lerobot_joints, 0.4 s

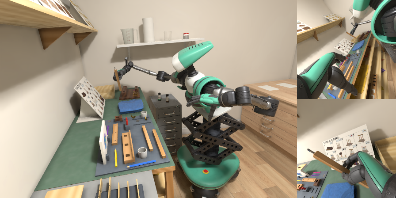R joints 92 67 -41 74 115 -64 32, 676 -353 986, 12 87 -48, 99 -16 -3, 12, tips 15 32 124, 24 59 126, 6 60 125, -10 43 56, -20 38 54. L joints -56 45 105 112 155 -90 -63, 290 432 953, 29 -40 -87, -49 72 -49, 96, tips 15 12 123, 21 -106 124, 4 -106 125, -13 -107 122, -28 -104 102. Torso joints 74. Base. Camera 652 1146 1315, -14 -93 -34, -98 18 -8
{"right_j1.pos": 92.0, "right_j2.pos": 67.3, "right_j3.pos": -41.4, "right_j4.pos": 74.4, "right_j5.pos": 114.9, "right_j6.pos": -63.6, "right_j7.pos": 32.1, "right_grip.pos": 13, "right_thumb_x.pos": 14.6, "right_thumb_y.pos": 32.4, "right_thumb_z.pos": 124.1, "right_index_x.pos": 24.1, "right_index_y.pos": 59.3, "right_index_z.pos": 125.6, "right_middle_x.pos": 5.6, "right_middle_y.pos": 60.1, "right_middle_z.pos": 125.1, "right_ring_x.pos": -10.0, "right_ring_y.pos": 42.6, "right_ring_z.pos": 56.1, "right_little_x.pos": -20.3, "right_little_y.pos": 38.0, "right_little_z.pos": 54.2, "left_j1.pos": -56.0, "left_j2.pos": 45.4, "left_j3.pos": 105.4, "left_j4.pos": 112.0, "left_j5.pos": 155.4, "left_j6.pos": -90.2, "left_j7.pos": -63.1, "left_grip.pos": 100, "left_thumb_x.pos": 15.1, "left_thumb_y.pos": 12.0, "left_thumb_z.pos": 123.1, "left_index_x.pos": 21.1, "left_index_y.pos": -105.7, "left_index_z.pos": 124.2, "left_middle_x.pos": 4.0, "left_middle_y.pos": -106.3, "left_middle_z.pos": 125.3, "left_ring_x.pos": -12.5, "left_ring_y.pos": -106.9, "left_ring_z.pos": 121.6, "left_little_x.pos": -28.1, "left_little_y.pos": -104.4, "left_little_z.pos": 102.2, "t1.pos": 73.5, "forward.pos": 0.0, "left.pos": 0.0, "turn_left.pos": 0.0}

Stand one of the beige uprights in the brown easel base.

{"right_j1.pos": 83.5, "right_j2.pos": 68.8, "right_j3.pos": -33.4, "right_j4.pos": 55.5, "right_j5.pos": 138.1, "right_j6.pos": -71.2, "right_j7.pos": 17.5, "right_grip.pos": 1, "right_thumb_x.pos": 17.7, "right_thumb_y.pos": 57.8, "right_thumb_z.pos": 114.2, "right_index_x.pos": 21.7, "right_index_y.pos": 46.4, "right_index_z.pos": 120.5, "right_middle_x.pos": 5.2, "right_middle_y.pos": 49.0, "right_middle_z.pos": 120.1, "right_ring_x.pos": -10.2, "right_ring_y.pos": 42.8, "right_ring_z.pos": 55.6, "right_little_x.pos": -19.4, "right_little_y.pos": 38.0, "right_little_z.pos": 54.5, "left_j1.pos": -56.0, "left_j2.pos": 45.4, "left_j3.pos": 105.3, "left_j4.pos": 112.0, "left_j5.pos": 155.3, "left_j6.pos": -90.3, "left_j7.pos": -63.2, "left_grip.pos": 100, "left_thumb_x.pos": 15.1, "left_thumb_y.pos": 12.0, "left_thumb_z.pos": 123.1, "left_index_x.pos": 21.1, "left_index_y.pos": -105.7, "left_index_z.pos": 124.2, "left_middle_x.pos": 4.0, "left_middle_y.pos": -106.2, "left_middle_z.pos": 125.3, "left_ring_x.pos": -12.5, "left_ring_y.pos": -106.9, "left_ring_z.pos": 121.6, "left_little_x.pos": -28.1, "left_little_y.pos": -104.4, "left_little_z.pos": 102.2, "t1.pos": 73.6, "forward.pos": 0.1, "left.pos": -0.2, "turn_left.pos": 0.0}
